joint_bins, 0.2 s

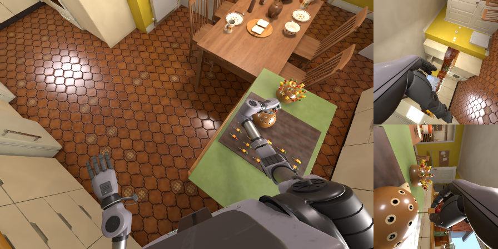R joints 0 26 74 -47 -89 53, 318 -639 133, -58 -57 -58, 49 -81 31, 1, tips 14 36 123, 22 59 124, 5 45 63, -12 43 55, -28 40 51. L joints -49 23 130 -83 -24 71, 331 315 261, 68 42 -61, -73 29 -62, 96, tips 15 12 123, 26 -105 124, 5 -106 125, -16 -106 122, -40 -102 103. Torso joints 636. Base. Camera 209 -18 840, 29 -11 -95, -35 -94 0

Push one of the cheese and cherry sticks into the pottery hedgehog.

128 128 128 128 128 128 0 128 128 128 128 128 128 128 128 128 128 128 128 128 128 128 128 128 128 128 128 128 255 128 128 128 128 128 128 128 128 128 128 128 128 128 128 128 128 128 128 128
